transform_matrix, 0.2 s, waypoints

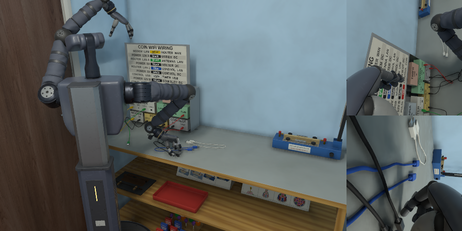R 215 -394 774, -62 -33 -71, 47 -88 -1, 13, tips 14 27 124, 15 67 125, 6 43 74, -10 40 66, -21 39 60. L 423 -93 1450, 15 16 -97, -13 98 15, 96, tips 15 12 123, 21 -106 124, 4 -106 125, -13 -107 122, -28 -104 102. Base. Camera -1350 -373 1599, 94 -1 -35, -2 -100 -3
right matrix: 0.625 0.470 -0.624 0.215 0.336 -0.883 -0.328 -0.394 -0.705 -0.005 -0.709 0.774; gripper: 0.013; thumb: 0.014 0.027 0.124; index: 0.015 0.067 0.125; middle: 0.006 0.043 0.074; ring: -0.010 0.040 0.066; little: -0.021 0.039 0.060
left matrix: -0.980 -0.127 0.154 0.423 -0.101 0.981 0.164 -0.093 -0.172 0.145 -0.974 1.450; gripper: 0.096; thumb: 0.015 0.012 0.123; index: 0.021 -0.106 0.124; middle: 0.004 -0.106 0.125; ring: -0.013 -0.107 0.122; little: -0.028 -0.104 0.102
base: 0.000 0.000 0.000

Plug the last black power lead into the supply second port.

right matrix: 0.625 0.470 -0.624 0.216 0.336 -0.883 -0.328 -0.393 -0.705 -0.005 -0.709 0.773; gripper: 0.010; thumb: 0.015 0.030 0.124; index: 0.015 0.064 0.125; middle: 0.006 0.044 0.073; ring: -0.010 0.041 0.066; little: -0.021 0.039 0.059
left matrix: -0.980 -0.127 0.154 0.423 -0.101 0.981 0.164 -0.093 -0.172 0.146 -0.974 1.450
